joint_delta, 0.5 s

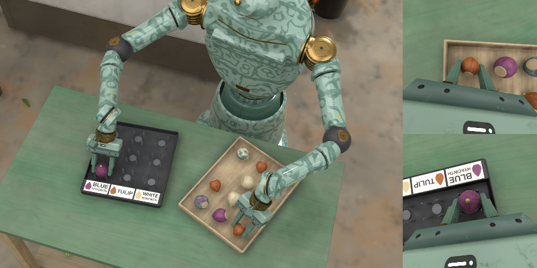R joints 88 39 -69 71 -136 71 -4, 747 -282 28, 55 12 -82, 26 -97 3, 47. L joints 88 37 -70 73 -133 74 -10, 733 232 27, 49 -21 -84, -40 -92 -1, 38. Torso joints 184. Base. Camera 1446 367 1739, -49 -20 -85, -43 90 3

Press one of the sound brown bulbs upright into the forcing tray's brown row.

R515500494501507524493510 L532505497517502535500494 B500500500
